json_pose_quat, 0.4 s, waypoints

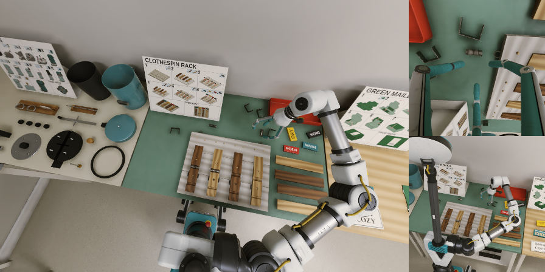R 653 -231 888, 1 25 -97, -88 46 11, 62, tips 0 -38 199, 32 18 199, -33 18 200. Base. Camera 281 2 1635, 35 7 -93, 18 -98 -1
{"arm": {"position": [0.653, -0.231, 0.888], "rotation": [0.069, -0.511, 0.850, 0.104], "gripper": 0.062, "thumb": [0.000, -0.038, 0.199], "index": [0.032, 0.018, 0.199], "middle": [-0.033, 0.018, 0.200]}, "base": [0.000, 0.000, 0.000]}

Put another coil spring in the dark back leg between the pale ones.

{"arm": {"position": [0.665, -0.239, 0.837], "rotation": [0.072, -0.469, 0.873, 0.109], "index": [0.031, 0.018, 0.199]}}
